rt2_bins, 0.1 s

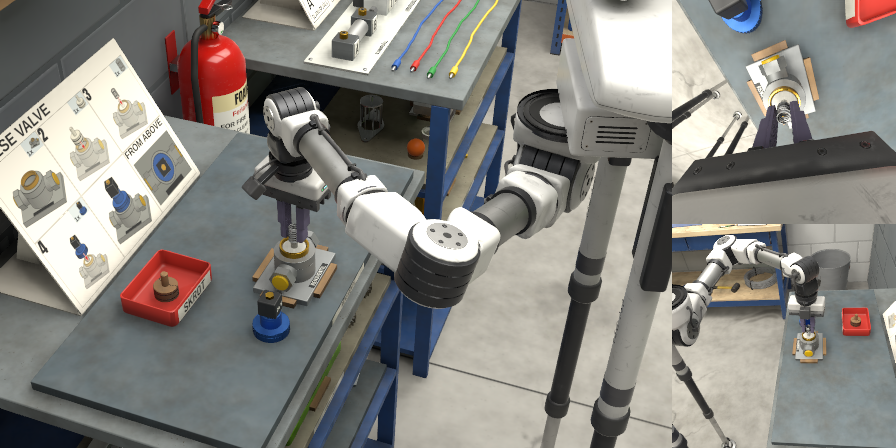R 637 15 992, 0 0 -100, 92 -40 0, 19. Base. Camera 480 1257 1997, 6 -78 -62, -100 -7 0

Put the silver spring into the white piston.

0 128 128 126 128 128 128 219 128 128 128
